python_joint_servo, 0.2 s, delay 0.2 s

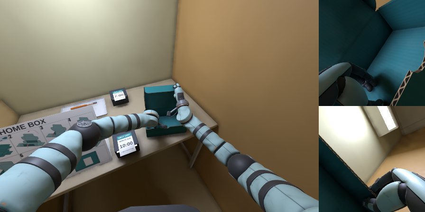R joints 42 18 -33 66 -85 -37 135, 691 -112 1026, 95 11 -30, 30 3 95, 0, tips 12 34 104, 17 44 104, 5 45 104. L joints 71 14 -88 52 54 -51 83, 590 0 814, 2 0 -100, -99 16 -2, 25, tips 11 -22 103, 18 -59 105, 3 -60 105. Torso joints 306. Base. Head -2 40. Camera 104 -3 1440, 73 -3 -69, -3 -100 0
right.servo_j([0.735, 0.306, -0.581, 1.146, -1.479, -0.649, 2.351])
right.gripper.move(0.000)
right.move_thumb(0.012, 0.034, 0.104)
right.move_index(0.017, 0.044, 0.104)
right.move_middle(0.005, 0.045, 0.104)
left.servo_j([1.246, 0.247, -1.540, 0.914, 0.942, -0.885, 1.451])
left.gripper.move(0.025)
left.move_thumb(0.011, -0.022, 0.103)
left.move_index(0.018, -0.059, 0.105)
left.move_middle(0.003, -0.060, 0.105)
torso.move(0.306)
base.move(0.000, 0.000, 0.000)
head.move(-0.034, 0.695)

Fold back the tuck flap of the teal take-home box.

right.servo_j([0.666, 0.308, -0.475, 1.370, -0.966, -0.529, 1.702])
right.gripper.move(0.005)
right.move_thumb(0.012, 0.030, 0.104)
right.move_index(0.017, 0.048, 0.105)
right.move_middle(0.004, 0.049, 0.105)
left.servo_j([1.225, 0.220, -1.551, 0.860, 0.922, -0.848, 1.440])
left.move_thumb(0.013, -0.021, 0.104)
left.move_index(0.018, -0.058, 0.105)
torso.move(0.305)
